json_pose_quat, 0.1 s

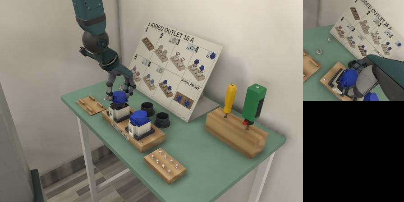R 189 -432 117, -3 17 -98, 23 -96 -17, 47, tips 15 14 125, 24 76 126, 6 76 126. Base. Camera -582 -176 608, 75 -38 -54, -44 -90 1
{"arm": {"position": [0.189, -0.432, 0.117], "rotation": [0.087, -0.989, -0.116, 0.004], "gripper": 0.047, "thumb": [0.015, 0.014, 0.125], "index": [0.024, 0.076, 0.126], "middle": [0.006, 0.076, 0.126]}, "base": [0.000, 0.000, 0.000]}

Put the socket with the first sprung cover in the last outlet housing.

{"arm": {"position": [0.189, -0.433, 0.114], "rotation": [0.087, -0.989, -0.115, 0.006], "gripper": 0.033, "thumb": [0.015, 0.025, 0.123], "index": [0.024, 0.071, 0.125], "middle": [0.006, 0.070, 0.125]}}
